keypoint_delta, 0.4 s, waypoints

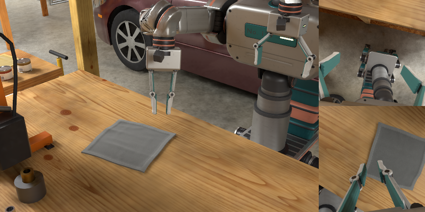R -2 522 944, -5 97 -23, -100 -6 -4, 29. L 368 445 1031, 0 100 0, -74 0 68, 144. Camera 1552, -1 48 88, 100 2 0

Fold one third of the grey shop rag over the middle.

R493561452479495476490502525 L500500500500501500500501500
